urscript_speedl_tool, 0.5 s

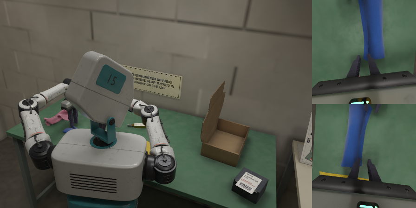R -279 868 1269, -19 98 8, 40 0 92, 27. L -463 870 1348, 0 100 0, -40 0 -92, 27. Camera 901, 2 47 88, 100 -5 0

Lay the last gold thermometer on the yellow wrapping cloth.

speedl(in_tool([0.008, 0.017, -0.079, 0.00, -0.02, 0.00]), a=5) # right
rq_move(194) # right
speedl(in_tool([0.008, -0.016, -0.078, 0.00, 0.00, 0.00]), a=5) # left
rq_move(174) # left
